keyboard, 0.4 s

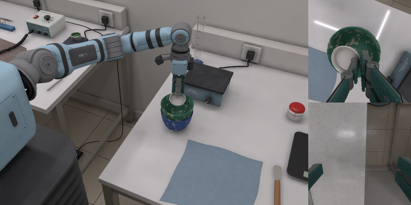R -36 793 146, 0 100 0, 42 0 91, 120. L 86 819 944, 0 100 -7, 8 7 99, 3. Camera 989, 0 68 73, 100 0 0

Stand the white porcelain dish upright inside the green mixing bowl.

L> f18 w1 x3
